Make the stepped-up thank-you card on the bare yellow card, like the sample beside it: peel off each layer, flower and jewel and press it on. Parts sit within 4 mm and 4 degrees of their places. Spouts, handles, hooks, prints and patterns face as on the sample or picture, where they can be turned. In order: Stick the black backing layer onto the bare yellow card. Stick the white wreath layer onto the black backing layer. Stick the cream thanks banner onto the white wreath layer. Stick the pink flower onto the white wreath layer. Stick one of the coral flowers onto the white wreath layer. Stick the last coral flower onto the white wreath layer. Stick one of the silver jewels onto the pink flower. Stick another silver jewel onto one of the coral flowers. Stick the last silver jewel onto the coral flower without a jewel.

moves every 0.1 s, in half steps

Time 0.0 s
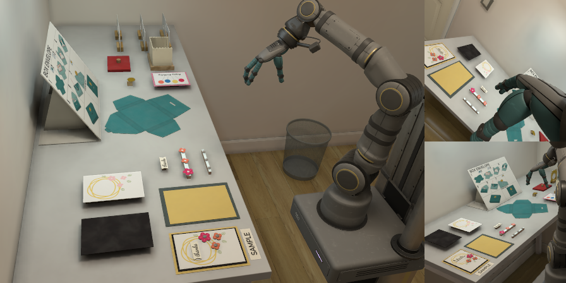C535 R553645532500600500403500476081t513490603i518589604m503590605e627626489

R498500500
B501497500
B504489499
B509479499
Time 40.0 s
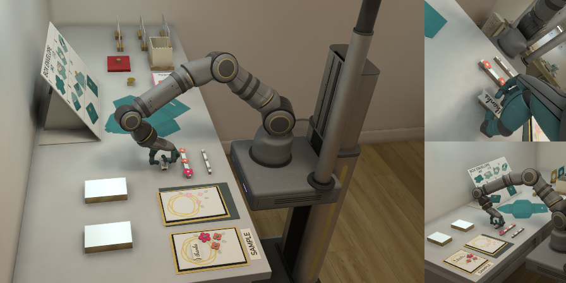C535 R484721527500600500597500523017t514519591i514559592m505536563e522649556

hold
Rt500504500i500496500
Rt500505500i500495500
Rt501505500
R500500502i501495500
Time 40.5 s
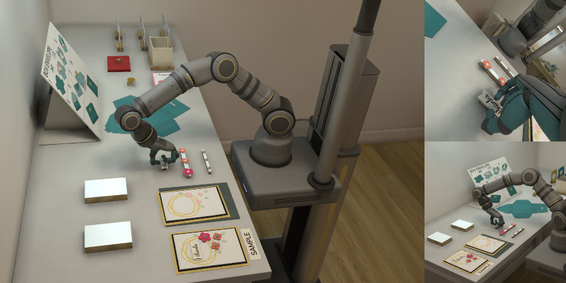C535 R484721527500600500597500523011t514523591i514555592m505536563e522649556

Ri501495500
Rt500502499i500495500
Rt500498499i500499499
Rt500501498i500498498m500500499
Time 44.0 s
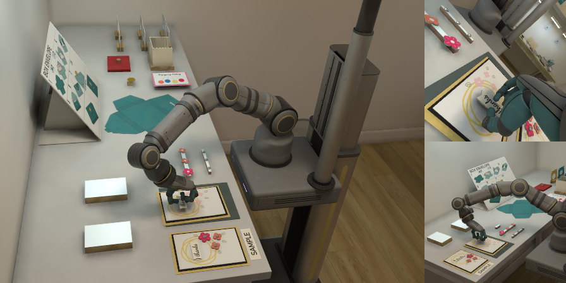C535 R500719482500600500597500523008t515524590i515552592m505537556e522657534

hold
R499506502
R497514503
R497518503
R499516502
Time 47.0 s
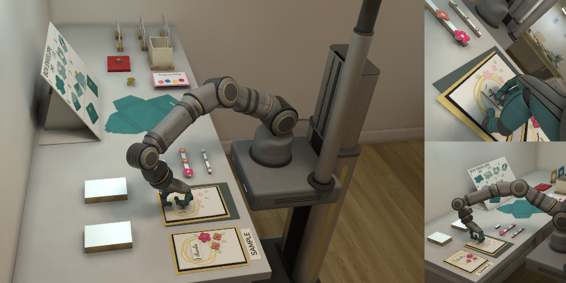C535 R496722482492600498597508523010t514523590i515555591m505537562e522658534

R499506502
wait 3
R497494507t499494500i499508502
R499482515t499493500i498511502
R506472544500500498500i498512502
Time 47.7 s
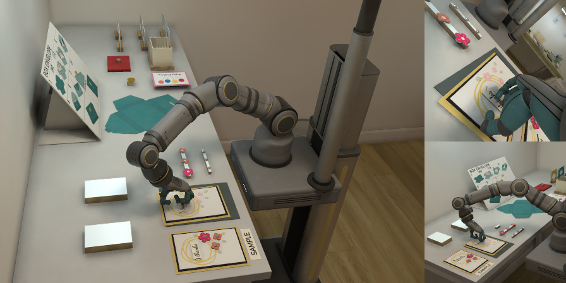C535 R496720483492600499597508522019t514518590i513562592m505537562e522657534

R513468575499500496500i500505500
R520472604501500494500i500499499
R521482616503500493500
R523496618502500491500
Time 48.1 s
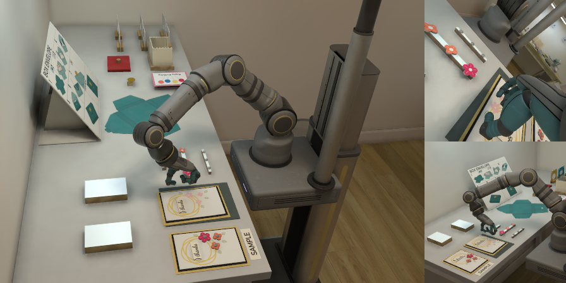C535 R499716498495600499597505522021t514516591i513564592m505537562e526646546

R520508614502500491500
R518516594502500491500i500499500
R512520569
R507520537
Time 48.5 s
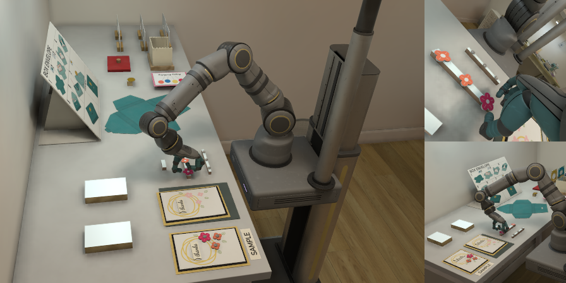C535 R503719517499600499597501522021t514516591i514563591m505537562e531640555

R502518518
R501512506
R500506502
hold
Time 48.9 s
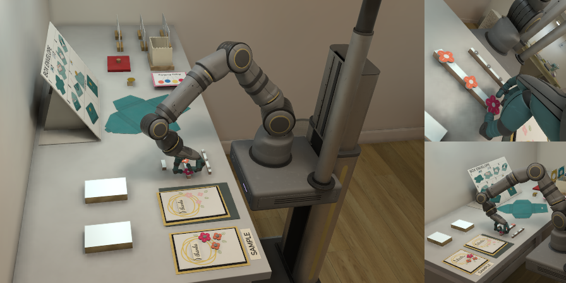C535 R503721518500600500597500522021t514516591i514563591m505537562e531640555

hold
Rt500503500i500497500
Rt501505500i501495500
R498500500
Rt500502500i500495500
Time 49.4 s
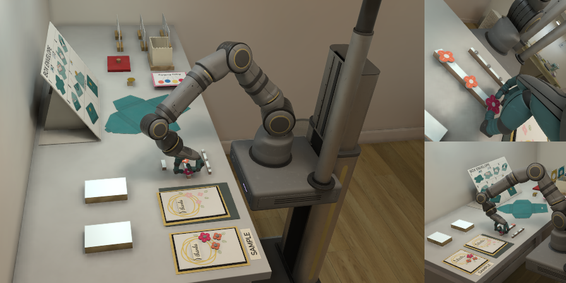C535 R503721518500600500597500522016t514519591i514559592m505537562e531640555

Rt500499500i500499500
Rm500500499
Ri500499499m500500498
hold
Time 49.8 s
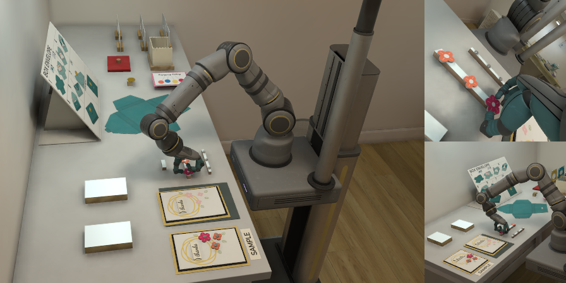C535 R503721518500600500597500522017t514518591i514559591m505537561e531640555

hold
Rm500500499
hold
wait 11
R496500499
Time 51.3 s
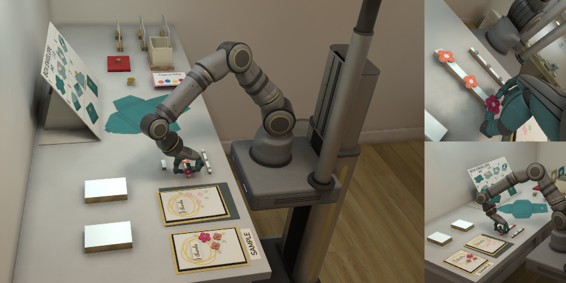C535 R503721518500600500597500522017t514518591i514559591m505537560e531640555

R494498499
hold
R496496499
R495488497
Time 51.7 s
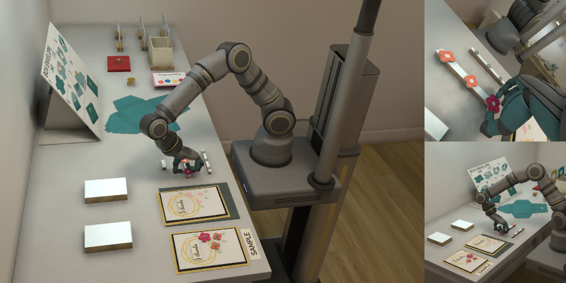C535 R502721518500600500597500522018t514518591i514560592m505537560e530640555

R497486497
hold
hold
Rt500501500i500498500
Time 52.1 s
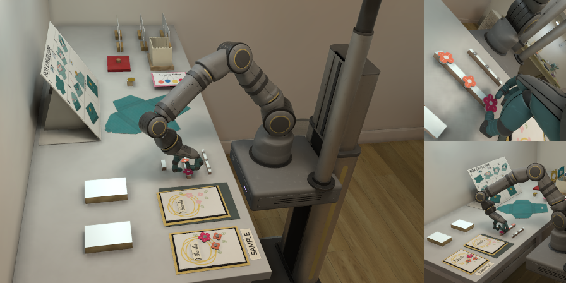C535 R502719517499600500597501522017t514518591i514558591m505537560e531640555

Ri500500501m500500503
Rt500505500i500496501
Ri501495500
Rt501505500i501495500
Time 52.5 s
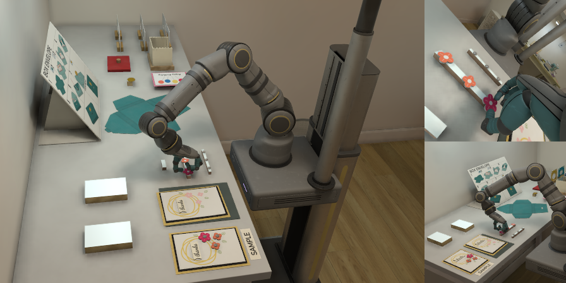C535 R502719517500600500597500522011t514522591i515554592m505537562e531640555

Ri501495500
Rt500503500i500495500
Rt500502500i500495500
Rt500503500i501495500
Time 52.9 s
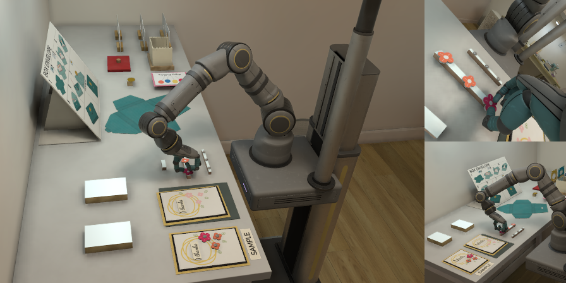C535 R502719517500600500597500522005t515526591i515549592m505537562e531640555

Rt500503500i501495500
Rt500503500i501495500
Rt500504499i500495499
Rt500504499
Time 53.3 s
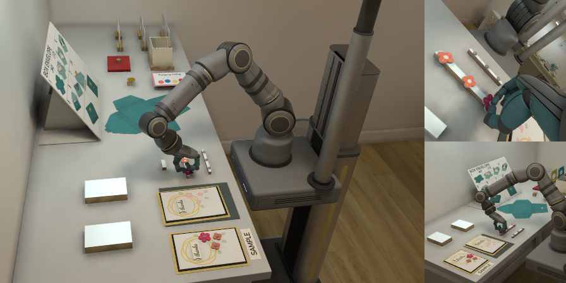C535 R502719517500600500597500522000t515529591i516544592m505537562e531640555

R500500502t500497500i499509500
R503504505t499490500i498516500
R505508505500502500500t499487501i498519500
R505510503t499489501
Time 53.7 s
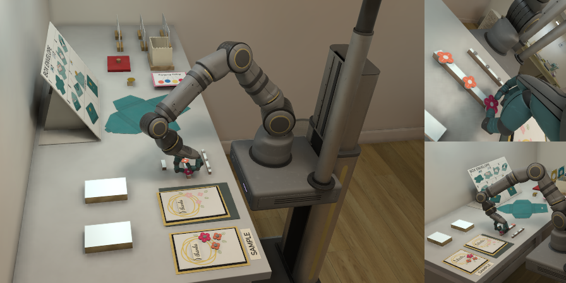C535 R503720518500600500598501522014t514521591i514558592m505537563e531640555

R502510501
Rt500497500
Rt500499499
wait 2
Rt500502500i500498500
R499500502t500505500i500495500
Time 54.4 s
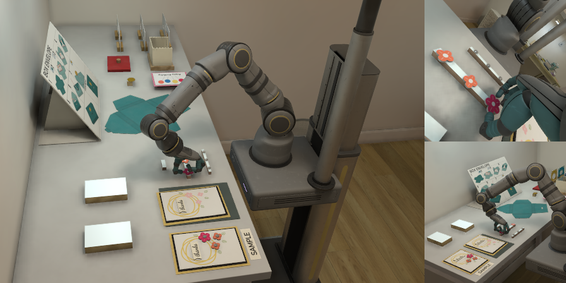C535 R503722518500600500598500522020t514517590i514562591m505537563e531640555

hold
Rt500503500i500495500
Rt500499499i500499499
Rt500499499i500499499m500500498
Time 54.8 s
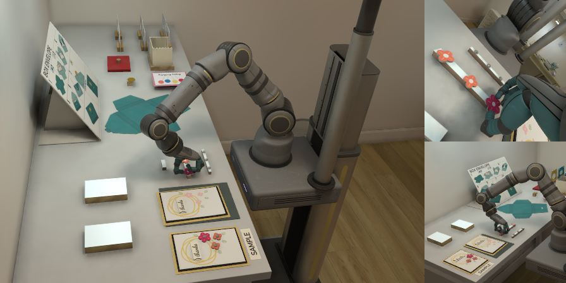C535 R503722518500600500598500522016t514520591i514559592m505537562e531640555

Rm500500497
Rt500501500i500498500
Rm500500498
hold
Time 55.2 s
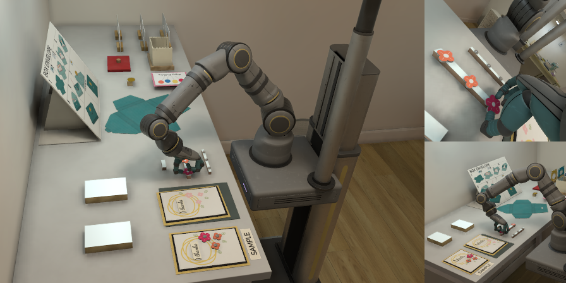C535 R503722518500600500598500522016t513519590i514558591m505537560e531640555

hold
Rt500502500
Ri500498499
hold
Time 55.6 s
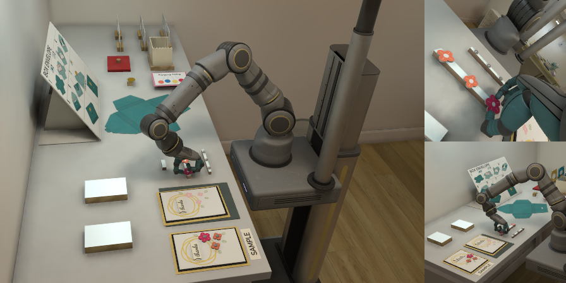C535 R503722518500600500598500522016t513519591i514558592m505537559e531640555

hold
R496500501
hold
R494498499
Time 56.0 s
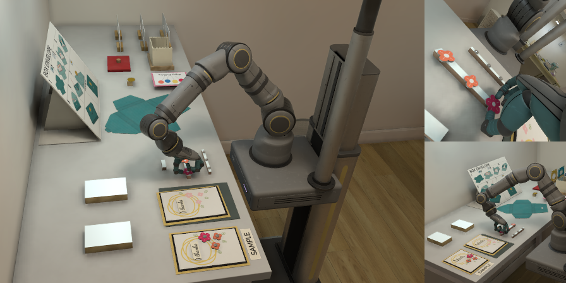C535 R503722518500600500598500522015t513520591i514558591m505537559e530640555

R496496499
R497486497
R499474488
R504468456500498500500i500498500
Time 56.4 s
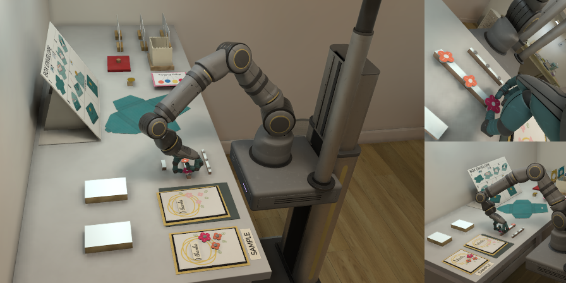C535 R502720517500600500598500522015t513520591i514558591m505537559e531640555

R509474422
R511492397500496498500
R511508395500496498500
R508520418500496500500
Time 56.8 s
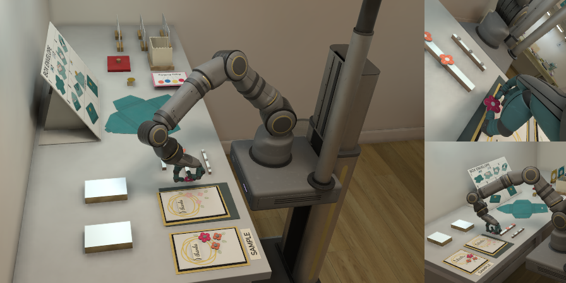C535 R504717501500600500597500524015t513520591i514558592m505537559e527645548

R506520447
R503514477
hold
hold
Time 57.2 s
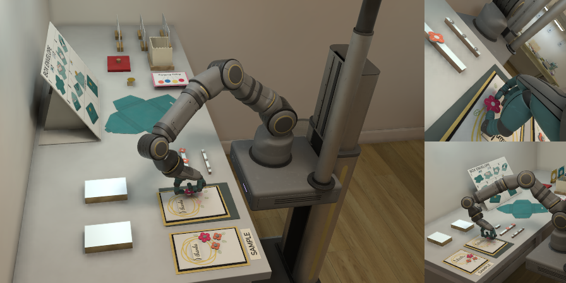C535 R505720494500600500597500525015t513520591i514558592m505537559e525648543

hold
R500504502
R500510502
R500514502
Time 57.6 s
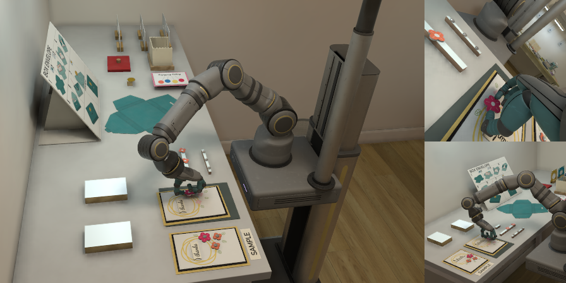C535 R505721494500600500597500525015t513520591i514558592m505537559e525649543

R500512502
R500508500
hold
hold
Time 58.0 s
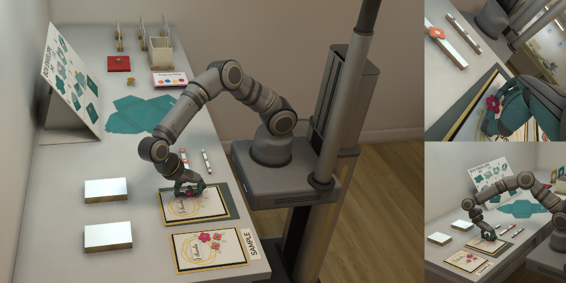C535 R505722494500600500597500525015t513520591i514558592m505537559e525649543

R499500502
R499498502
R497496503500498500500
R497498503500494500500
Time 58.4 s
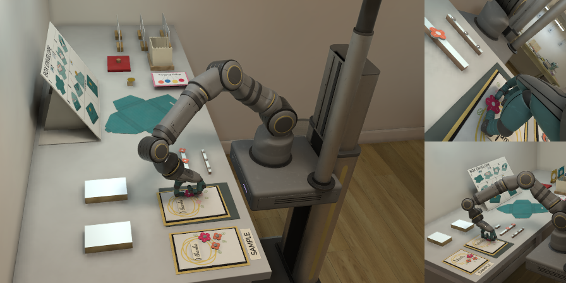C535 R505722494500600500597500525015t513520591i514558592m505537559e525649543

R496500501
R498502500
hold
R500502502
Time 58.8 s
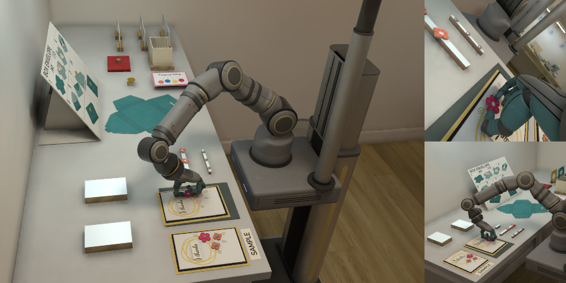C535 R504722494500600500596500527015t513520591i514558592m505537559e524650543

hold
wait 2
Ri500499500
Rt500500501i500499500
Rt500499500i500501500
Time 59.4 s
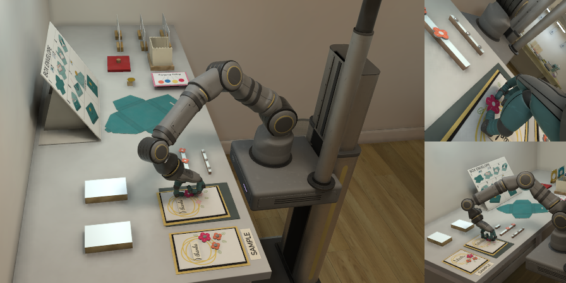C535 R504722494500600500596500527015t513520591i514558591m505537559e524649543

Rt500498500i500502500
hold
hold
R498494500t500499500
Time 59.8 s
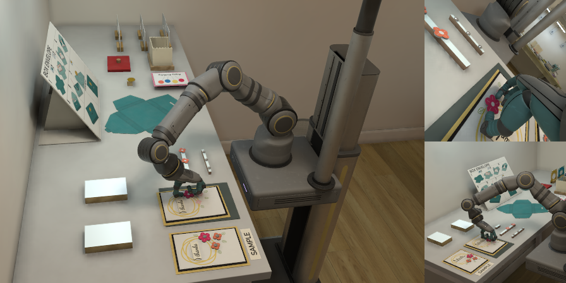C535 R504723494500600500596500527017t513518591i514559591m505537559e524649543

R498486500
R492482500499500502500i500501500m500500501
R483486496496500509500t500501500m500500502
R476492495497500513500
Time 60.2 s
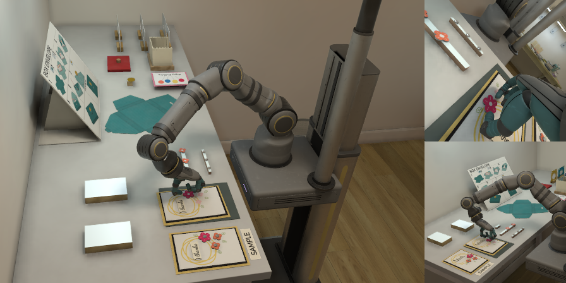C535 R503720494498600499596502527018t513518591i514560591m505537560e525649543

R476498495497500513500m500500502
R483500498498500509500
Rm500500501
hold
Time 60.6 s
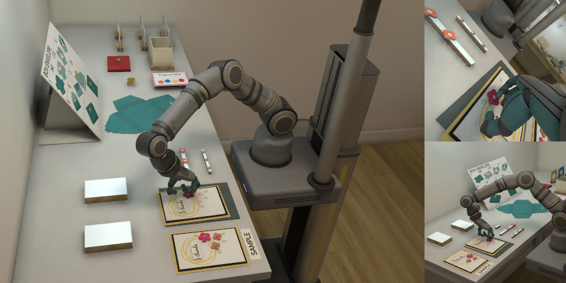C535 R499720493492600498596509527018t513518591i514560591m505537562e525649543

R500498500
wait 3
R497504503
R497510505
R497514505
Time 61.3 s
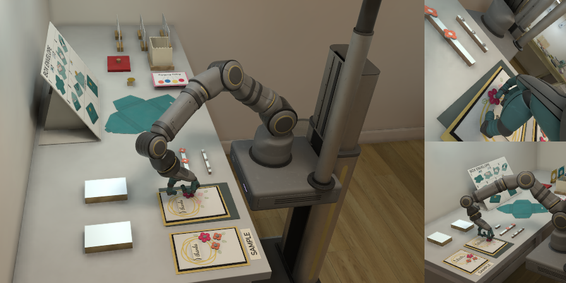C535 R499721493492600498596509527017t513519591i514560591m505537562e525649542

R499514502
hold
hold
Ri499501502
hold
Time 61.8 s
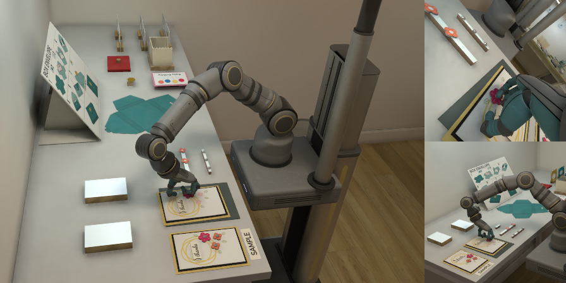C535 R499722493492600498596508527017t513519591i514560590m505537562e524649542

Ri499502503
R496504501t501503500i500499502
R497496503t501502499i500500501
R498484509500504500500t501504499i501497500m500500499
